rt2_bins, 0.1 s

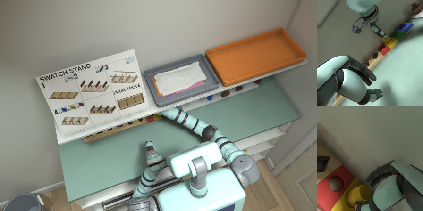R 674 -11 68, 9 0 -100, 100 1 9, 42, tips 13 11 104, 18 66 106, 4 66 105. L 417 102 103, 24 0 -97, -97 -1 -24, 18, tips 13 -24 104, 18 -54 105, 3 -55 105. Base. Camera -141 199 1449, 51 -15 -85, -34 -94 -4

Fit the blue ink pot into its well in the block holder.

0 127 124 132 128 127 127 121 128 128 128 128 128 128 128 128 128 128 128 128 128 128 128 198 128 128 128 128 128 128 128 128 128 128 128 128
